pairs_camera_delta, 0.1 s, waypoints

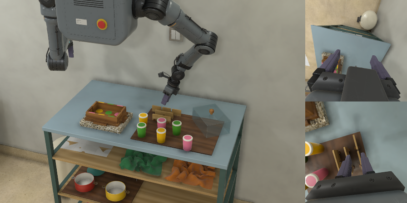R 72 -3 2401, -31 74 59, 42 -45 79, 30. L -501 -251 2470, 1 87 50, 29 -48 83, 94. Base. Camera 1288, 0 -87 -50

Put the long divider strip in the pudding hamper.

R: position x=+8 y=+5 z=+10 rotation rx=+0.0 ry=-4.4 rz=-2.5 | L: position x=+1 y=+0 z=+0 rotation rx=+0.0 ry=+0.3 rz=-0.1 | base forward=+0 left=+0 turn_left=+0.0
